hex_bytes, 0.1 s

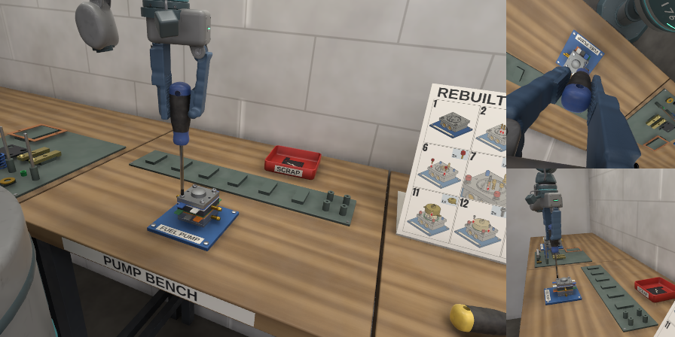R -121 155 519, 0 100 -1, -100 0 7, 31. Base. Camera 372, 3 43 90, 100 -7 0

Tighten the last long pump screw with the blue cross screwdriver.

800800800800800800BFE800800800
